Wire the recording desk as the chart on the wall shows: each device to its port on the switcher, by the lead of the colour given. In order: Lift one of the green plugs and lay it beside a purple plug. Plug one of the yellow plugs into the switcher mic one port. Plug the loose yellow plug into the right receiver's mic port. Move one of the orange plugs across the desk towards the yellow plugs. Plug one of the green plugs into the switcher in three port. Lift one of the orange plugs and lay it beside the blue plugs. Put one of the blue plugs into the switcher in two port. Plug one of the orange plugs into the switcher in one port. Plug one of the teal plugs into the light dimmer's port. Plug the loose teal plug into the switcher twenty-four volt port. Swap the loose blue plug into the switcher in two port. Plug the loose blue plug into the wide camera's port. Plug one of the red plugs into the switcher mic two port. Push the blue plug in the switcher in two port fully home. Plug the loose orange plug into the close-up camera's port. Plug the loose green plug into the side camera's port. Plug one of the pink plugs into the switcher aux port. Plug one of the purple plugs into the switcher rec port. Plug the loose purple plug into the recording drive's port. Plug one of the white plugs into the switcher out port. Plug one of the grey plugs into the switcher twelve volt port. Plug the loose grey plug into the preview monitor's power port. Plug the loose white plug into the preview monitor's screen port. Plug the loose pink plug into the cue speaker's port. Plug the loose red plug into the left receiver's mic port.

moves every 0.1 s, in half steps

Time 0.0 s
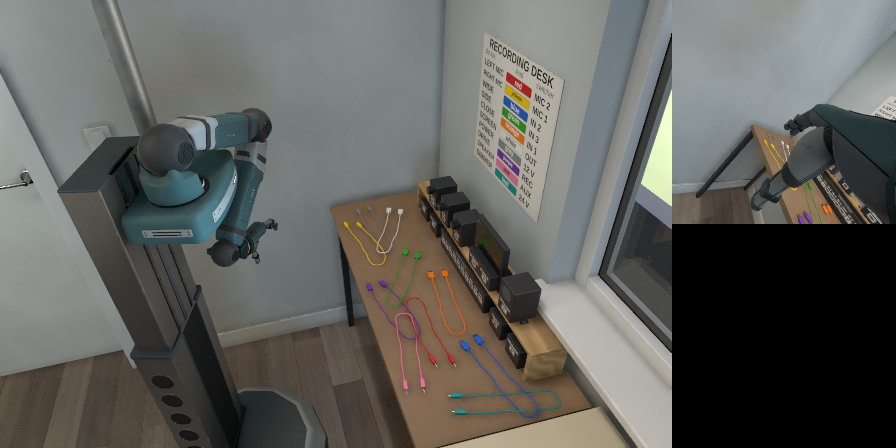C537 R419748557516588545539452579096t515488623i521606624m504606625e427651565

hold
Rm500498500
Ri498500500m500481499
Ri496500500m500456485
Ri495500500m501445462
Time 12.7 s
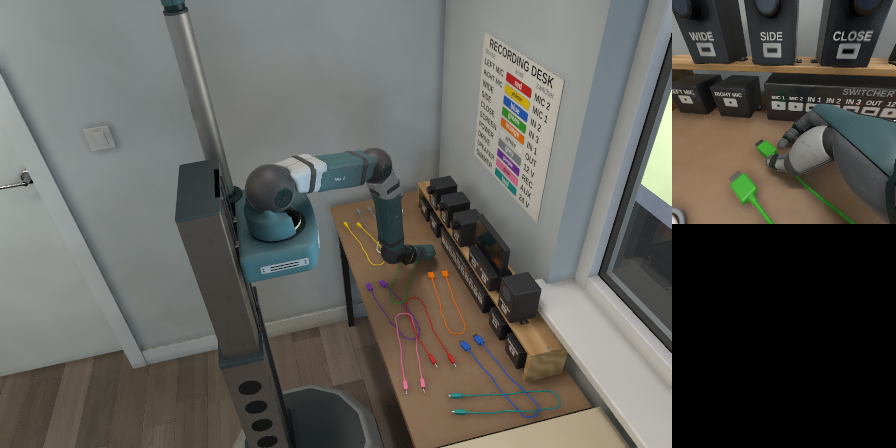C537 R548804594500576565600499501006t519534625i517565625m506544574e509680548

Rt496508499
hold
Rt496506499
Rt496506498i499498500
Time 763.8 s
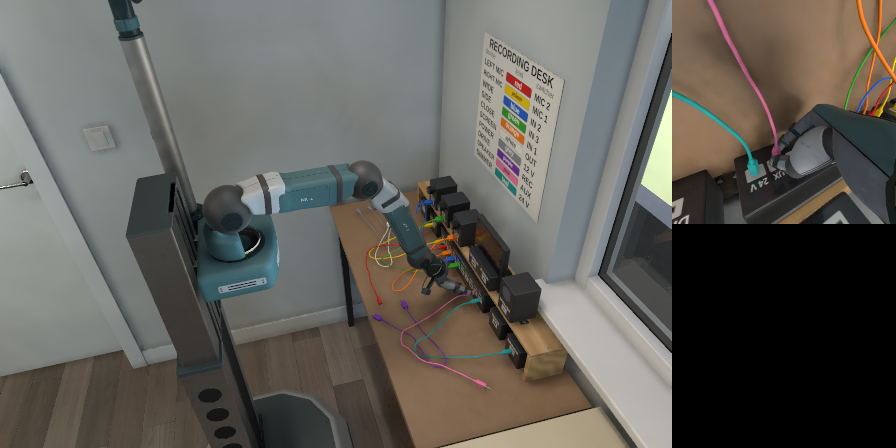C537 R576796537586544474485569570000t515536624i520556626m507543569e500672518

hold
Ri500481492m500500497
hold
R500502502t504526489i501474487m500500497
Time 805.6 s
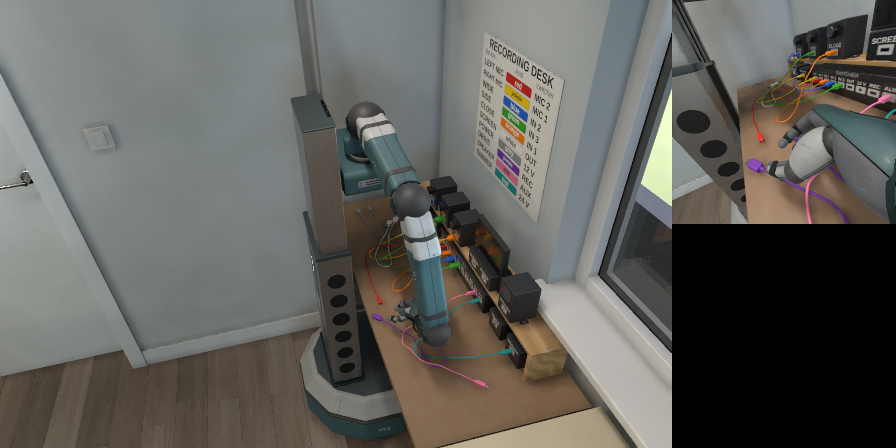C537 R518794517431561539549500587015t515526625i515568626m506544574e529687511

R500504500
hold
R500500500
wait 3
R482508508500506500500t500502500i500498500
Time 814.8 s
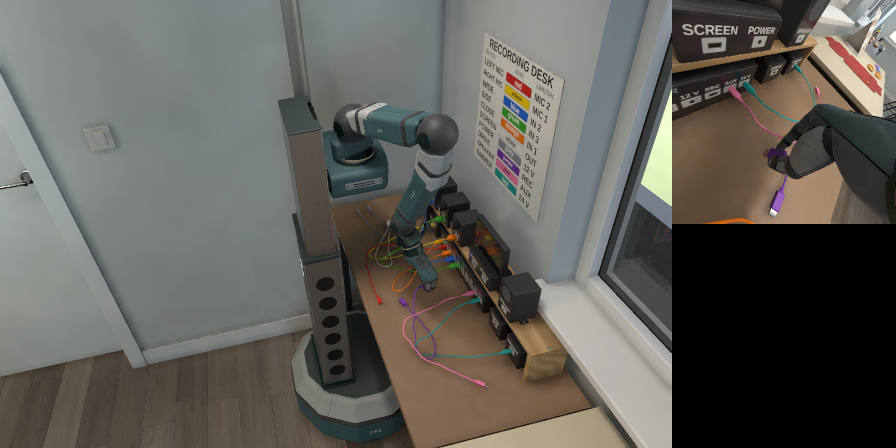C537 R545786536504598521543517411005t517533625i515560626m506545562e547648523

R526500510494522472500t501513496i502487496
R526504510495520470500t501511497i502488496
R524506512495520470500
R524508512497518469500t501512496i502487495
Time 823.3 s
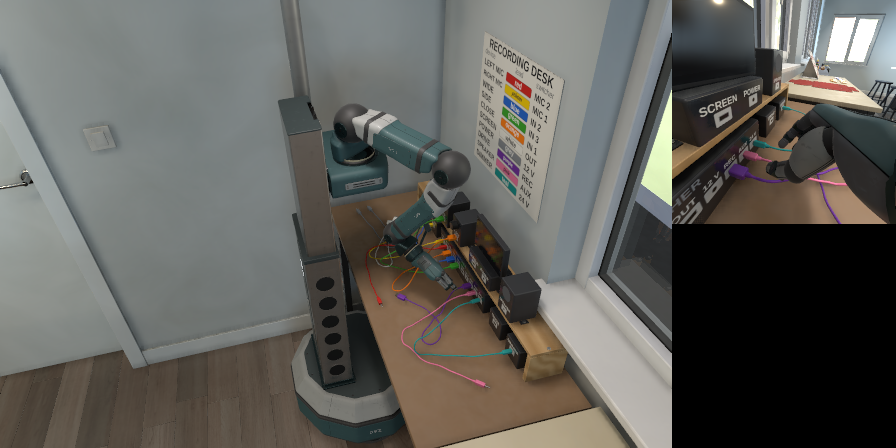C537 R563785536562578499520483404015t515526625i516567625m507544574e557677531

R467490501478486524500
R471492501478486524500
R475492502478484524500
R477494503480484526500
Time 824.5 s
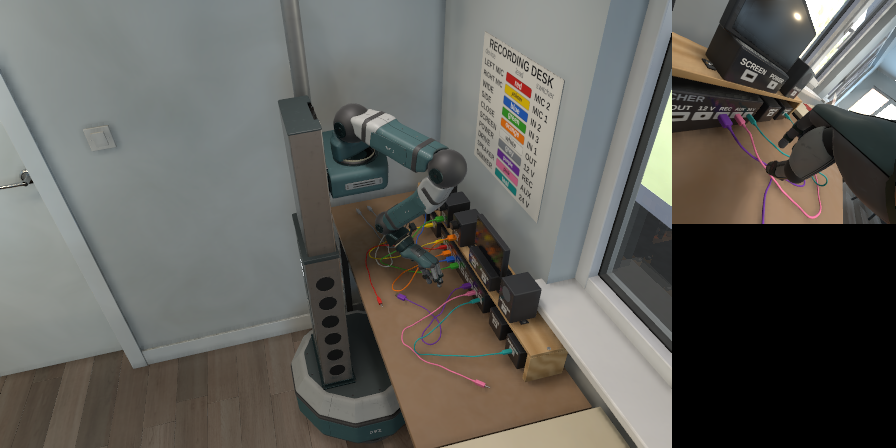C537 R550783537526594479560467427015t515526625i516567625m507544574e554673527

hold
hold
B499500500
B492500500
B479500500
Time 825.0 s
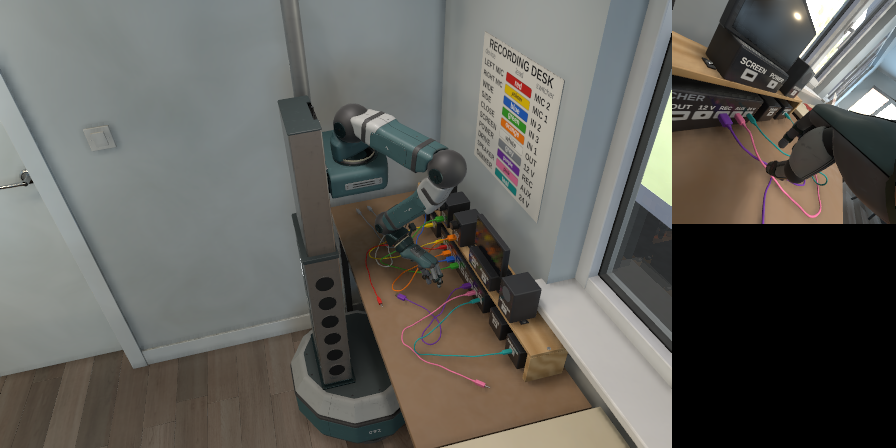C537 R549783537526594480560467427015t515526625i516567625m507544574e553674526

B464500500
B452500500
B444500500
B439500500
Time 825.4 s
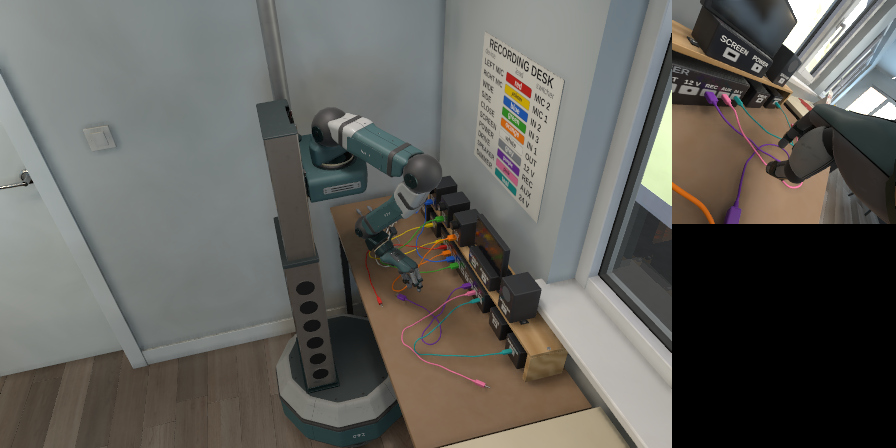C537 R531783533526594480560467427015t515526625i516567625m507544574e535674523

B440500501
B446500501
B456500500
B469500500
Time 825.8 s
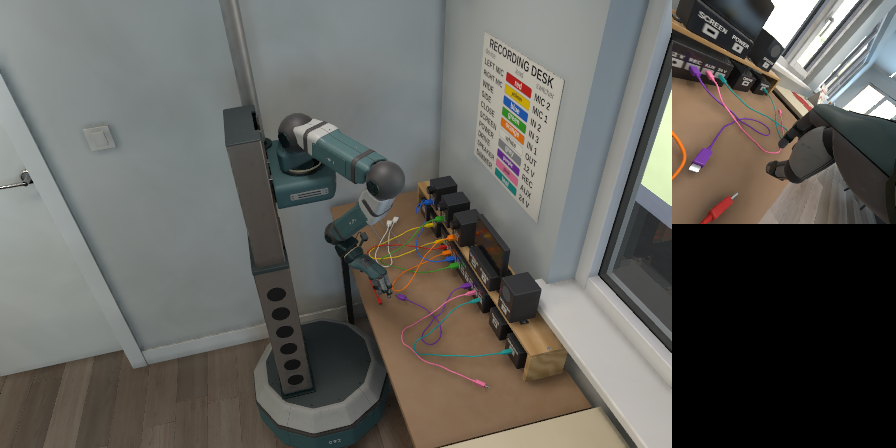C537 R508783529527594480560467427015t515526625i516567625m507544574e512674518

B484500500
hold
hold
hold
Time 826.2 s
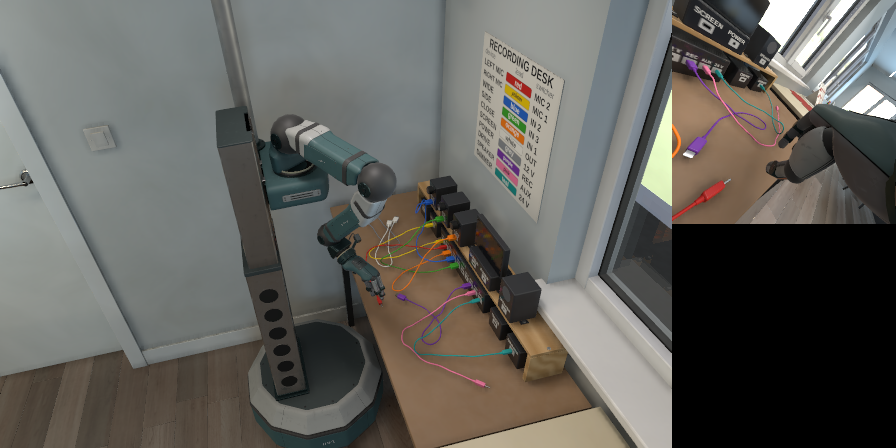C537 R505783528527594480560467427015t515526625i516567625m507544574e508674517

hold
hold
hold
R507500506495490505500
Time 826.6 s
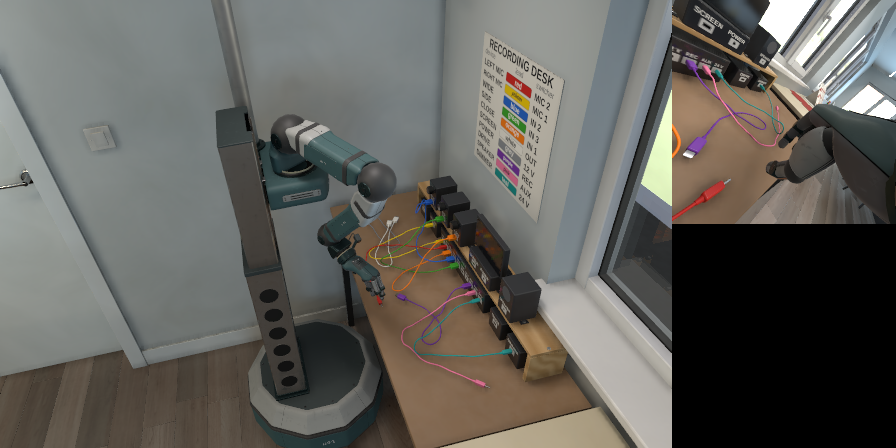C537 R505783528527594480560467427015t515526625i516567625m507544574e508674517

R513500513489480512500
R518500519486474515500
R520500519486472517500
R522500520486470517500
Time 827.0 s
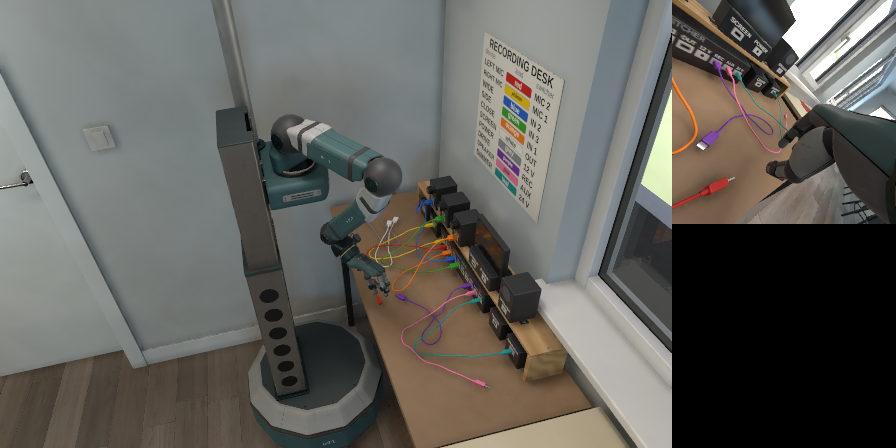C537 R508783531521595475574468441015t515526625i516567625m507544574e513672522

R522500522484470517500
R522500522482470516500
R522502522482470516500
R522502522484470515500
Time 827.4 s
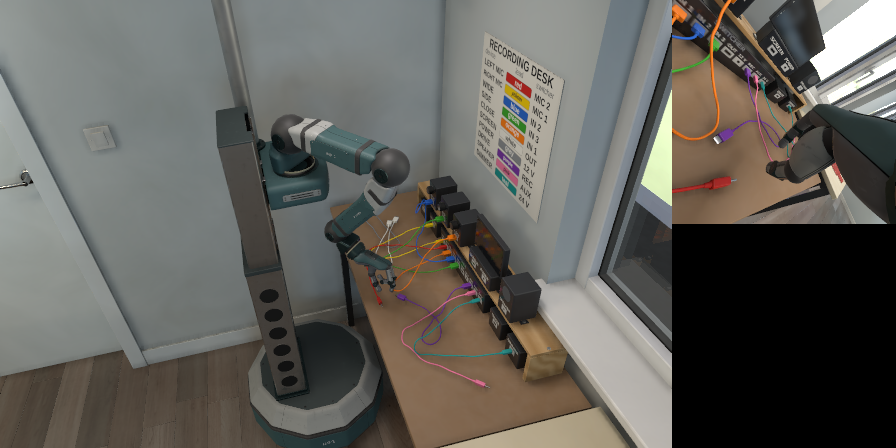C537 R512783535516593467589472463015t515526625i516567625m507544574e519670528

R520504521482470514500
R520504521482470514500
R519504523482470514500
R519506523483470512500
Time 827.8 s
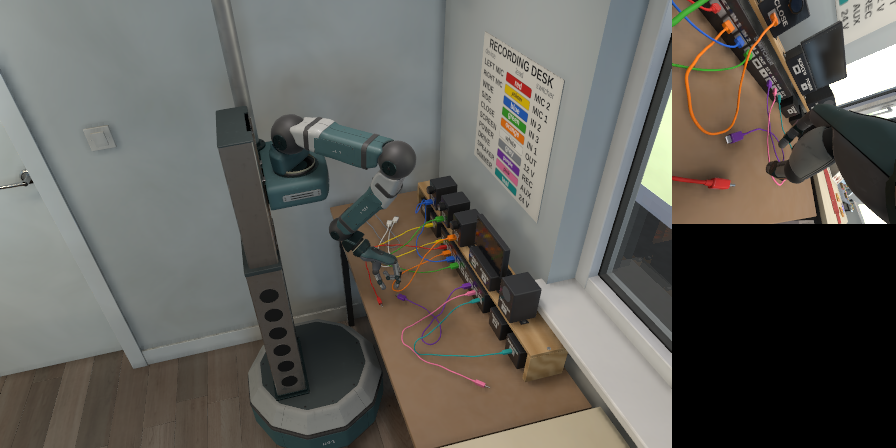C537 R516784539514590458597479487015t515526625i516567625m507544574e523669535

R520508521481470512500
R520508521481470512500
R520508521481470512500
R520510521481470512500
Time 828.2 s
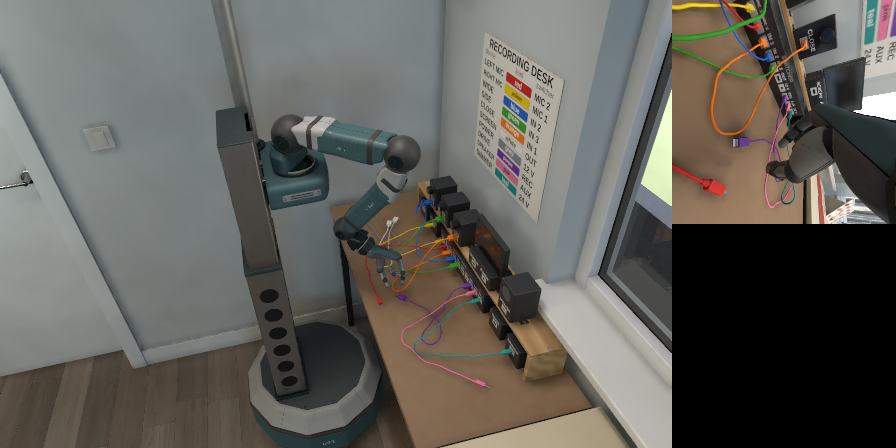C537 R520786543517584448599487511015t515526625i516567625m507544574e527669542

R519514523481470512500
R517520523481470510500
R516526520481474510500
R509534512488484506500
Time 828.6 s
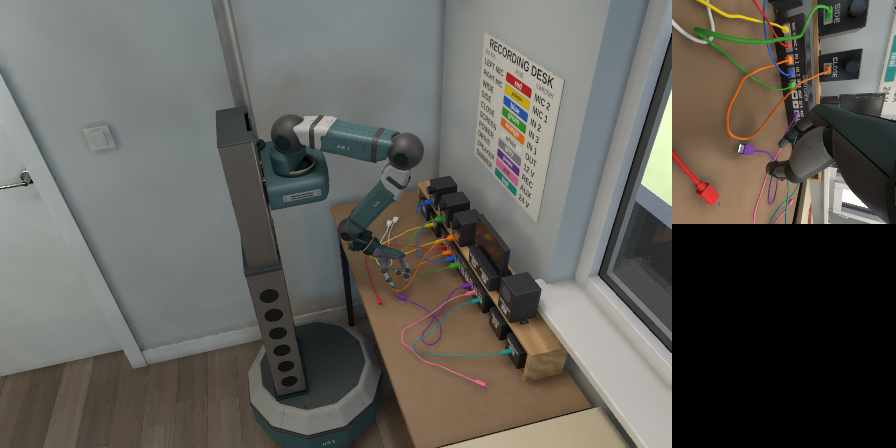C537 R524790547522578441595499533015t515526625i516567625m507544574e530671549

R505536505495494503500
R501524502
R501508502500500500500
hold
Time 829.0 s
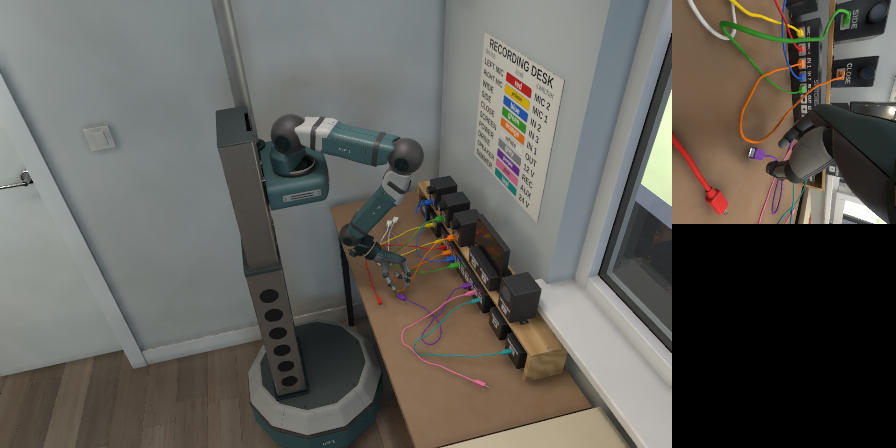C537 R525795547523577440593500536015t515526625i516567625m507544574e530676550

hold
hold
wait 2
R498474501495496497500i500501500
R496452501489492495500
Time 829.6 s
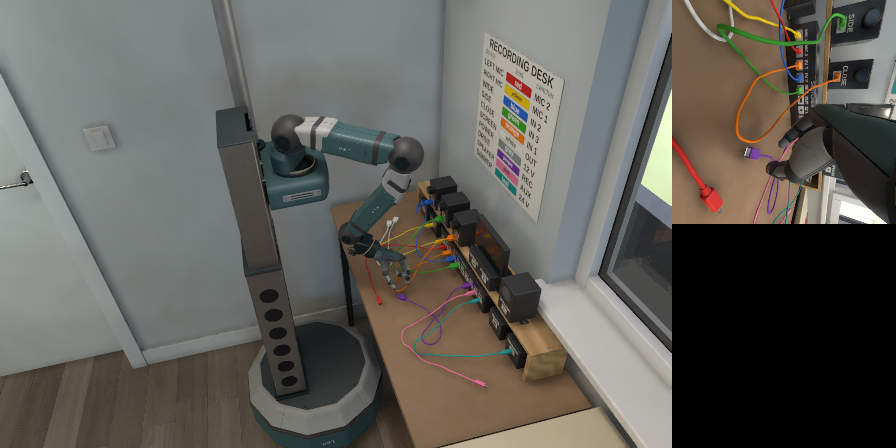C537 R525791547525575438593500537015t515525625i516568625m507544574e530675550

R496448501487490495500
R498458501489492495500
R498474501493496496500
R500490500
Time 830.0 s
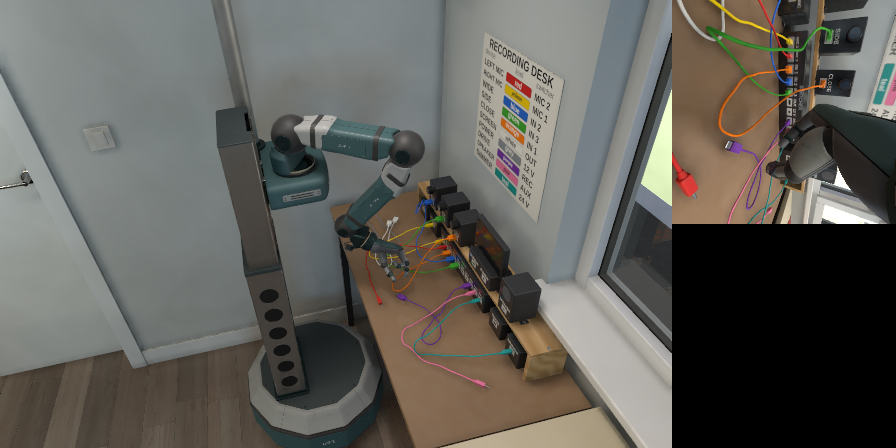C537 R524783548530570435591500542016t515525625i516568625m507544574e531670551

hold
hold
B495500500
B483500500
B469500500
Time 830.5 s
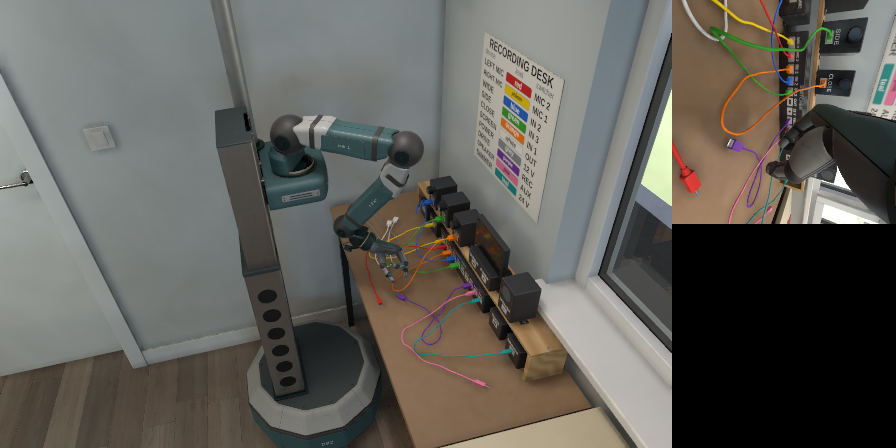C537 R522784547530570435591500541016t515525625i516568625m507544574e528670550

B461500500
B464500500
B478500500
hold
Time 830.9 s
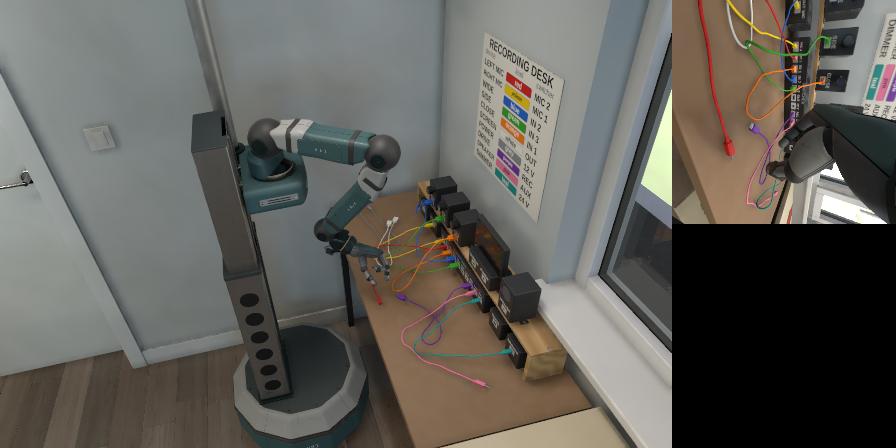C537 R507783544530570435591499542016t515525625i516568625m507544574e514671548

hold
hold
hold
hold
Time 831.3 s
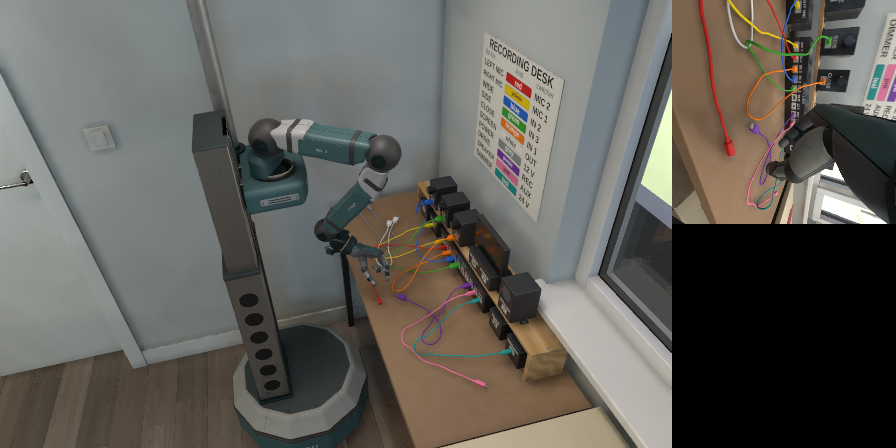C537 R508783544530570435591500541016t515525625i516568625m507544574e515670548

hold
hold
hold
R516504504496494499500
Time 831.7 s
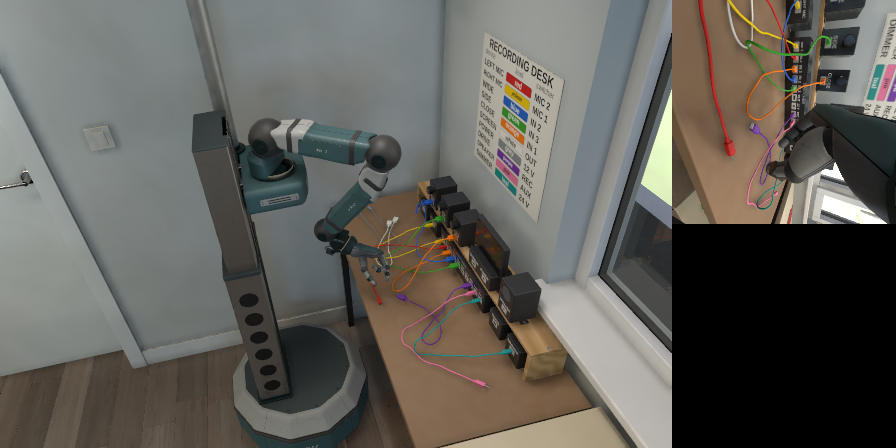C537 R508783544530570435591500541016t515525625i516568625m507544574e515670548

R537512509493490496500
R554518515491484494500
R560522516489484493500
R550532514491486496500
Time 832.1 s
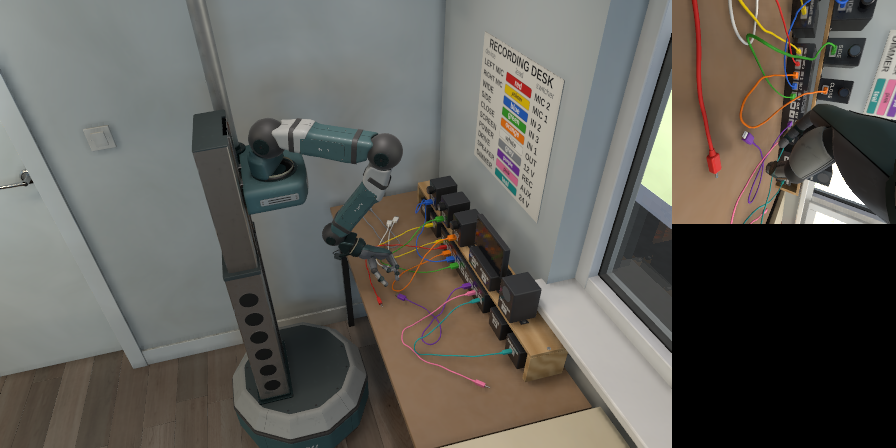C537 R519787546539564434586500550016t515525625i516568625m507544574e516672553

R534540512495490497500
R519536508
R505528503500498500500
hold
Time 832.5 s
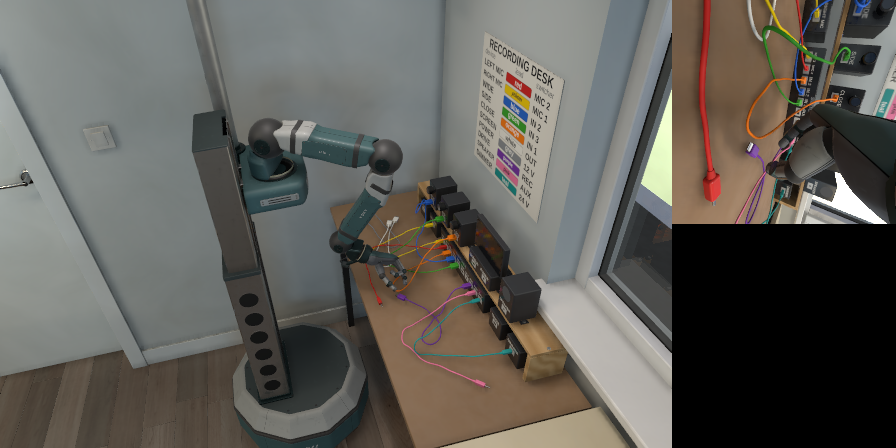C537 R523794548543562434584500554016t515525625i516568625m507544574e516679556

R500504502
hold
R500500500
hold
hold
R500500500
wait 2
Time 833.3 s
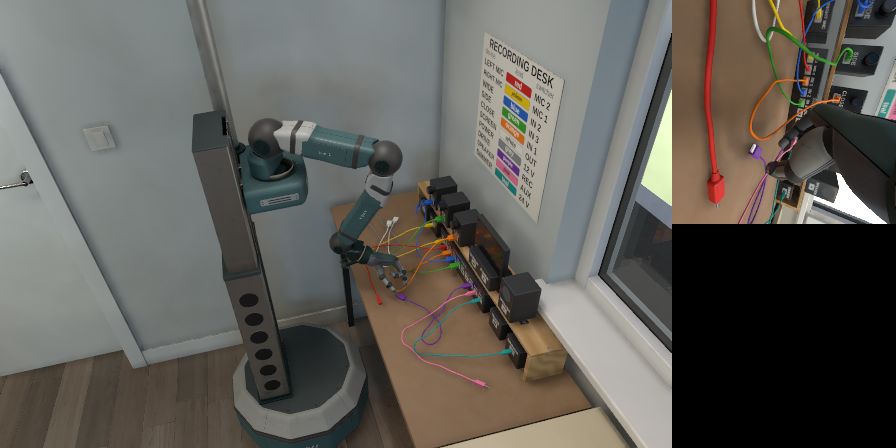C537 R523794548542562434584500554016t515525625i516568625m507544574e516679556

R506518493
R511534488500502500500
R509536488500502500500
R506530491500502500500
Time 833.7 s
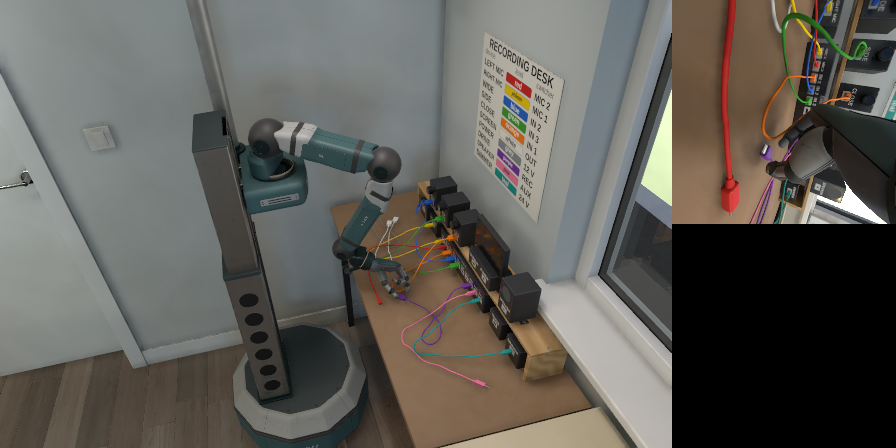C537 R525801546542562433585500553016t515525625i516568625m507544574e515683555

R503524497
R502518499
R500512500
hold
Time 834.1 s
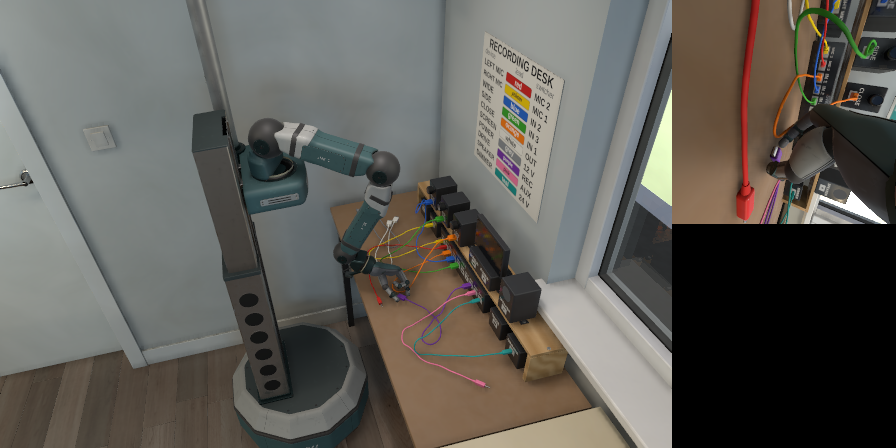C537 R525804545541561433585500553016t514526625i515569625m507544574e514687554

hold
Rt501507500i500495500
hold
Ri500494500
Rt501507500i501493500
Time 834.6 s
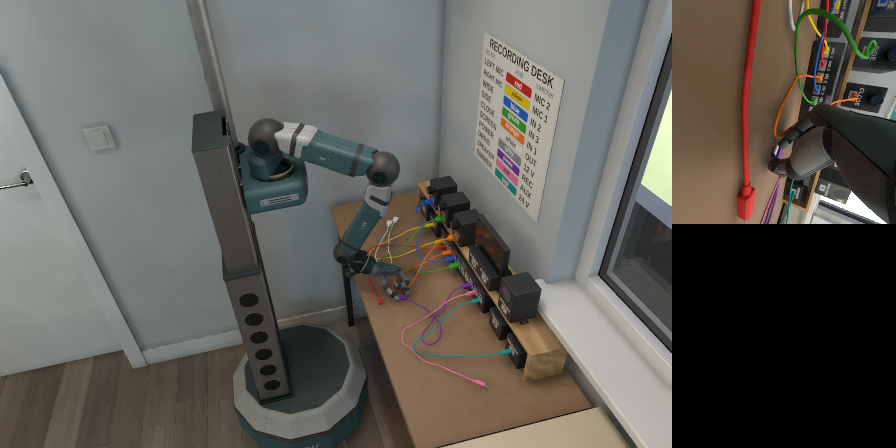C537 R525804545541562433585500553009t514531625i515566626m507544574e514687554

Rt501506500i501493500
Rt501507499i501492499
hold
Rt501509497i502489497m500500497
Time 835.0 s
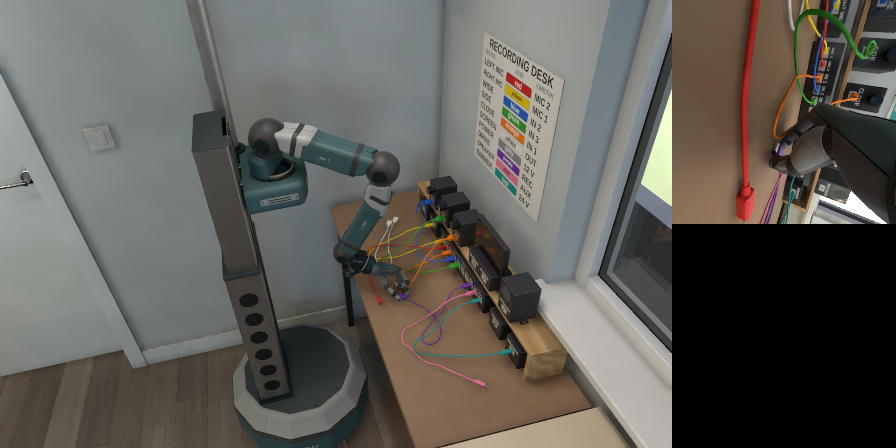C537 R525804545542561433585500553005t514534625i515564627m507544574e514687555

hold
Rm500500497
Rt501507498m500500497
hold
Rm500500497
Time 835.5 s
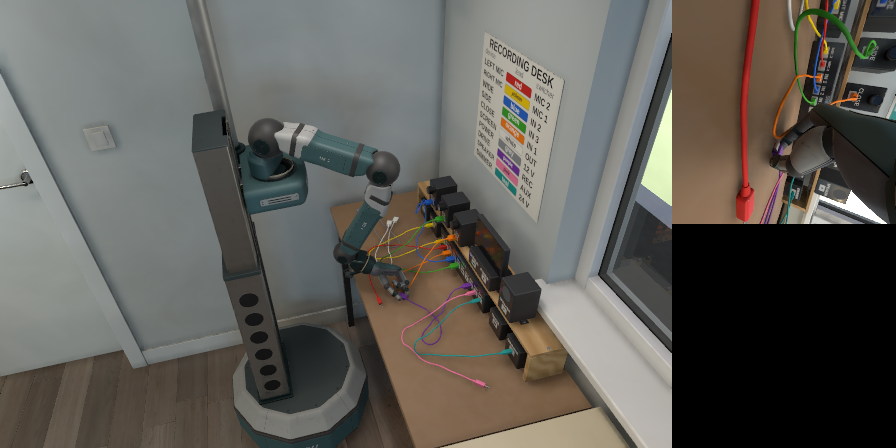C537 R525804546542561433585500553004t515535625i515564627m507544570e514687555

R500502500501502502500
R500500498511506507500m500500497
R503498497522514513500
R503500497529518517500
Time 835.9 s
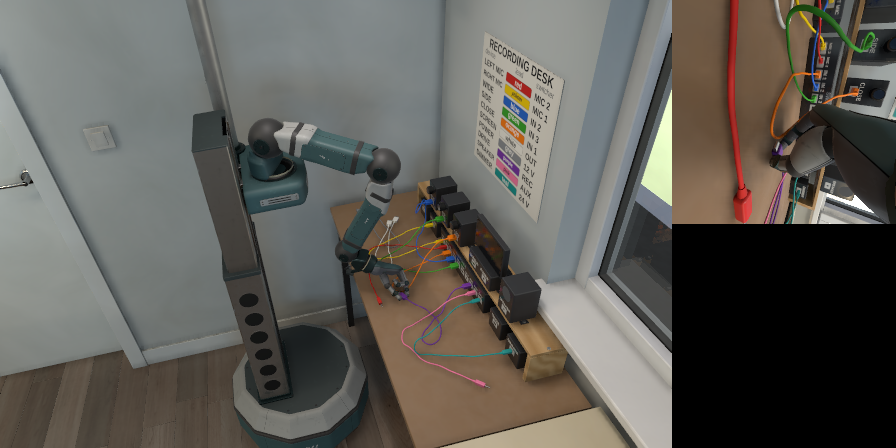C537 R526804545536568436587499549004t515535625i515563626m507544567e515683554

R503500495531520517500
R503502495529522515500
R503502495528524513500
R501504494528526511500
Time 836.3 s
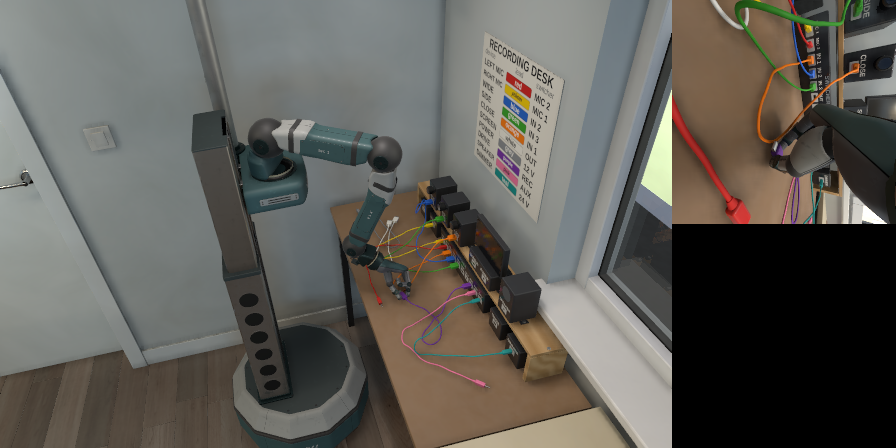C537 R526803545520583448594499535004t514535625i515563626m507544566e516673552

R502504492528526511500
R500504492527526508500
R500506492525528508500
R500506492525528506500
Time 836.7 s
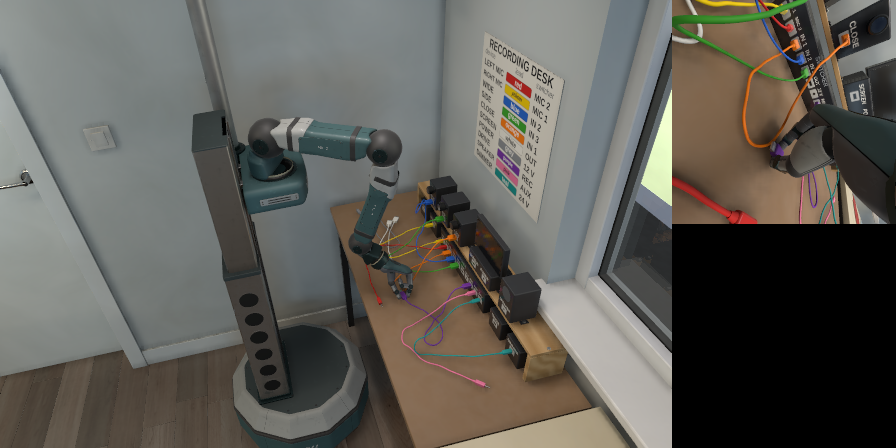C537 R526803545507592462599499516004t514535625i515563626m507544566e515668550

R500506492523530505500
R498508491524530504500
R498508491524530502500
R498508491522532501500
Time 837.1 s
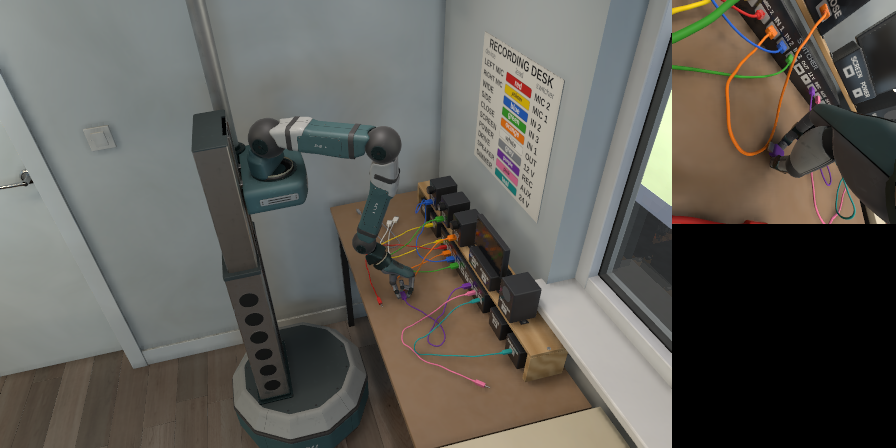C537 R526803545500598478600499495004t514534625i516562626m507544566e515665548

R496508491523532499500
R496508491521532499500
R496508493521530499500
R496508493519530496500
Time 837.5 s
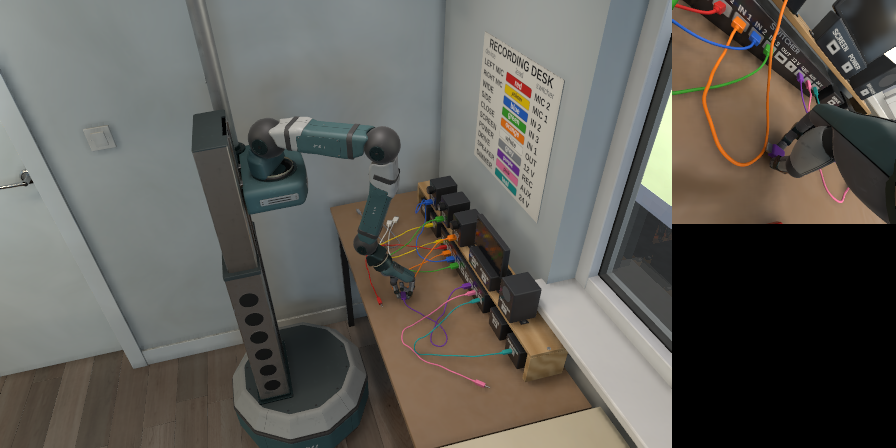C537 R526803545499600494596499474004t513534625i516562626m507544566e514664546

R494508492520532494500
R494508492520532494500
R495508495520530492500
R495508497519530490500t504508498i500492498
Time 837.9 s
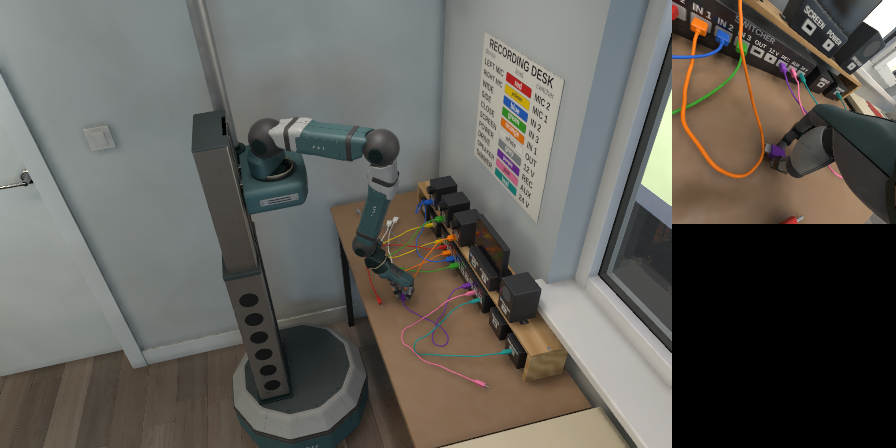C537 R526803544505600507588499453004t513534625i516562626m507544566e513665544

R493508496519530490500
R495508495519530488500
R495508495517530488500
R497510495518530486500
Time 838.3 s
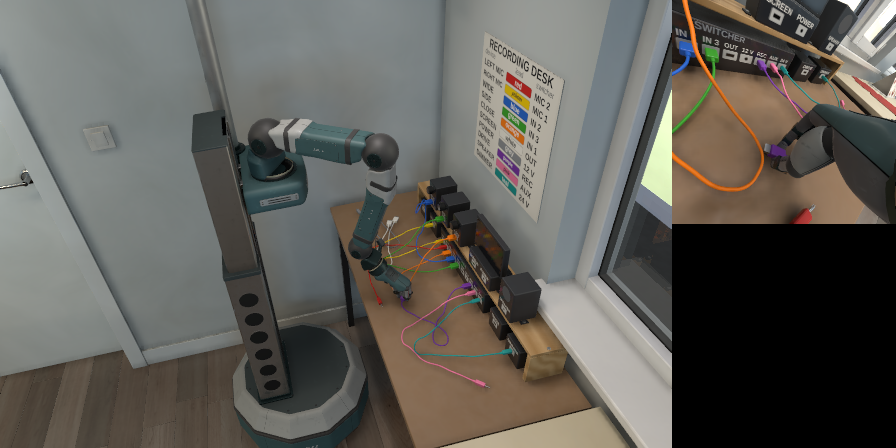C537 R526803544516597518576500435004t513535624i515562626m507544566e512667542

R497510495518530484500
R499510496517530481500
R499512494517528479500
R499512496515528479500
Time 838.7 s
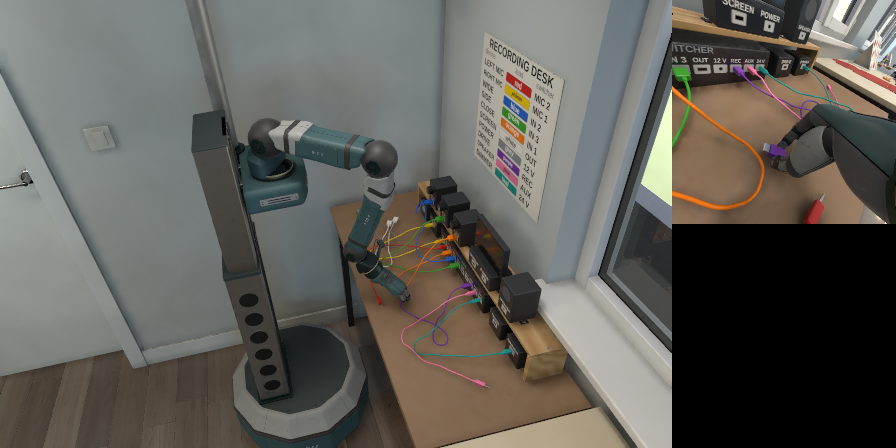C537 R526803543532591525561500421004t514535624i515563626m507544566e512671540

R499512496516526477500t502507498
R497512495514526475500
R497514495515524473500
R497514495515522473500
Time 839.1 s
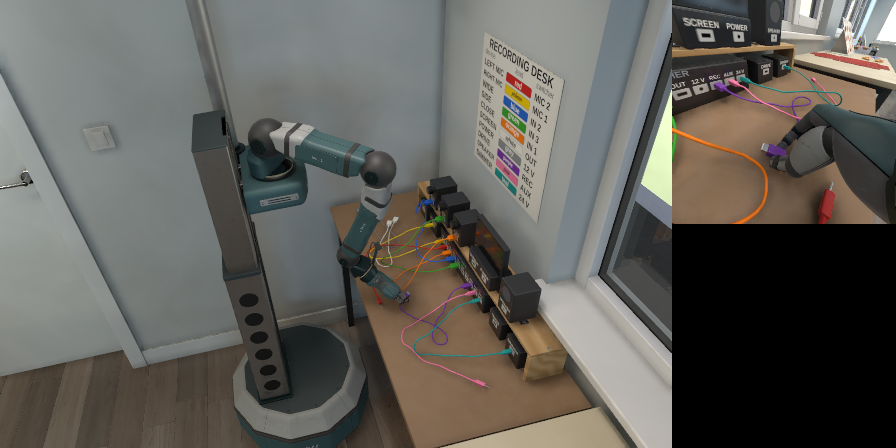C537 R526803542552581527546500411004t515534624i515562626m507544566e510679540

R497514495512520474500
R497512495508512483500
R499510498504506493500
hold
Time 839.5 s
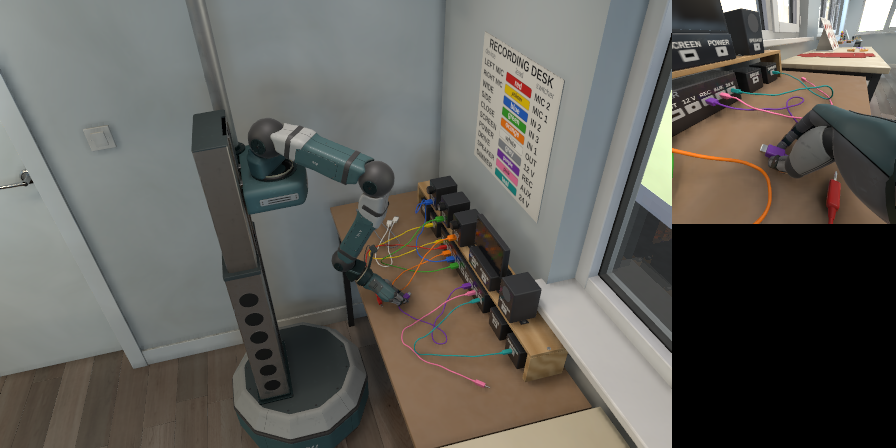C537 R526803542565572526537500407004t516534625i515561626m507544566e509686540

R500508498
hold
Rt500511497i502491497
Rt500517495i502485495
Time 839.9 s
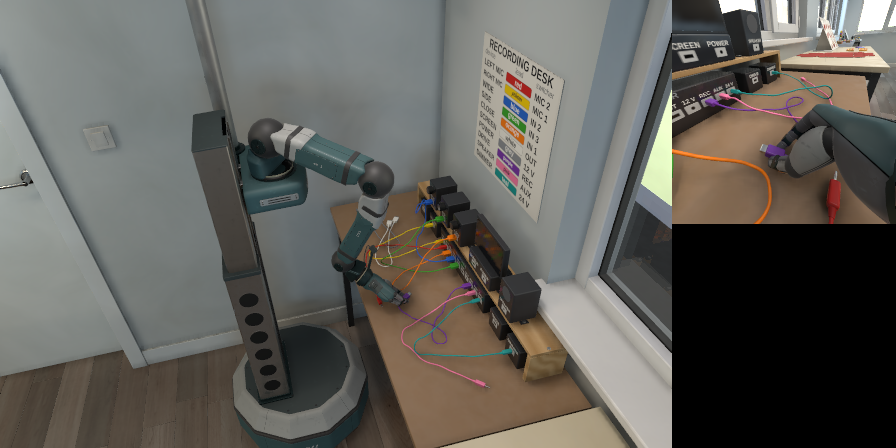C537 R526803542565572526537500407004t517533625i516561626m507544566e509686540

Rt500522493i503480493m500501499
Rm500501498
hold
Rt500522492m500500498
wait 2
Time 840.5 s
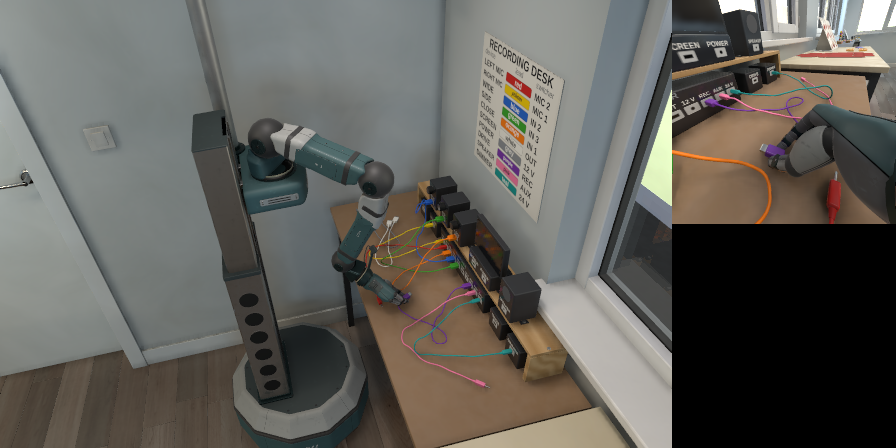C537 R526803542565571526537500407004t517534625i515560626m507545563e509686540

hold
Rt500511497i502490497
Rt499500500i500499500
Rt500498500i500502500
Rt499496500i499504500
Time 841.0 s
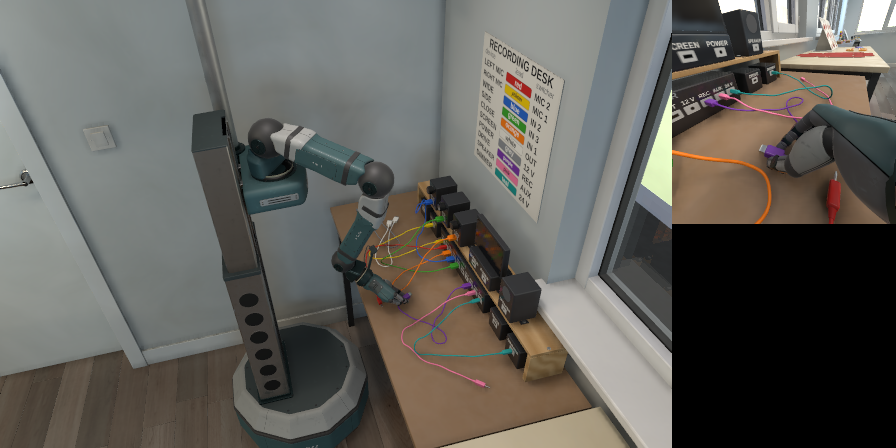C537 R526803542565571526537500407006t517532625i516560626m507545563e509686540

Rt499494499i499507499m500500502
Rt498494499i499508500m500497504
Rt497495499i499508500m500499507
Rt496496500i498508501m499500504
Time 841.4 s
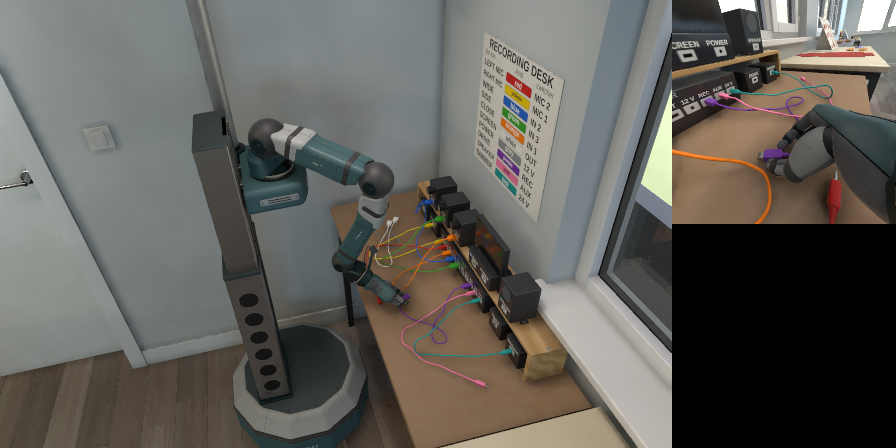C537 R526804542565571526537500407010t518528624i516563624m507543568e509686540

R500504500500502498500t496498500m499501507
R500504498504506491500t498506499i500498500m499500504
R502504499506508485500t499513497i501491498m500500501
R502502499506508483500t500519495i502484496m500500497
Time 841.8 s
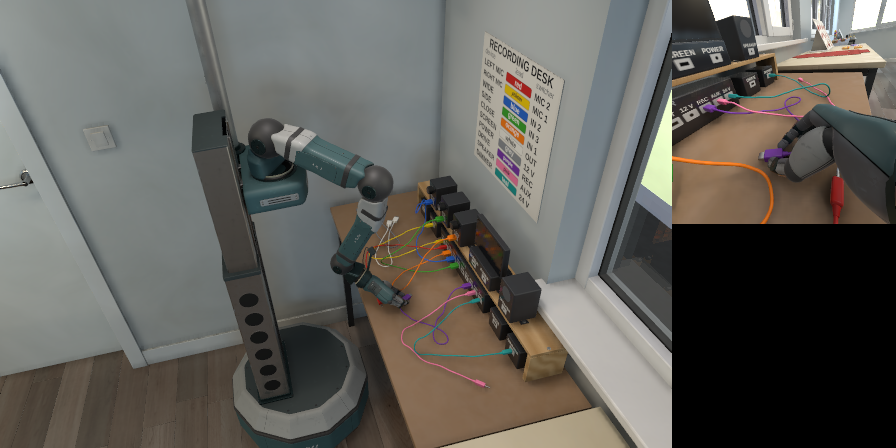C537 R527804541571566525534500406005t517533623i516562624m506543572e508689540

R502500499505506487500t500512497i502489497
R500500500504504493500t500506498i501493498m500500497
Rt500499500i500499500m500500497
Rt500498501i499501501m500500497
